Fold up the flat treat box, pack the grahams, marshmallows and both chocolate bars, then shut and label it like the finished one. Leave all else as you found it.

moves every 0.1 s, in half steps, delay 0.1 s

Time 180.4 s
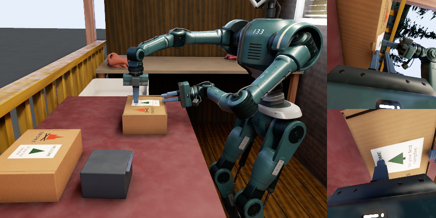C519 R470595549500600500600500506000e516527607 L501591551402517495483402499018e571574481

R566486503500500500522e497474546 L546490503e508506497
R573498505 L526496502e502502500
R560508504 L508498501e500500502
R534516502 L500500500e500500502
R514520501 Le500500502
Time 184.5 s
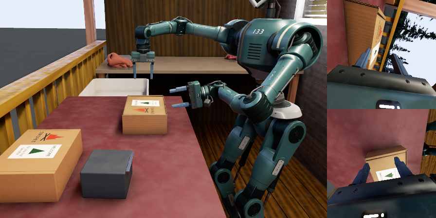C519 R476575582500600500600500506070e521514642 L509587536402518495482402499060e578571466

hold
hold
hold
hold
hold
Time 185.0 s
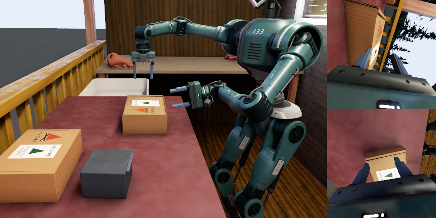C519 R476575582500600500600500506070e521514642 L509587536402518495482402499060e578571466

hold
hold
hold
hold
hold
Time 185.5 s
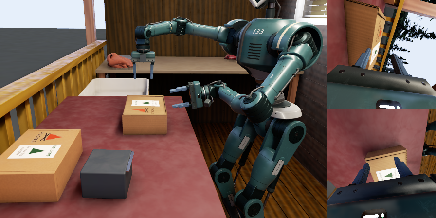C519 R476575582500600500600500506070e521514642 L509587536402518495482402499060e578571466

done
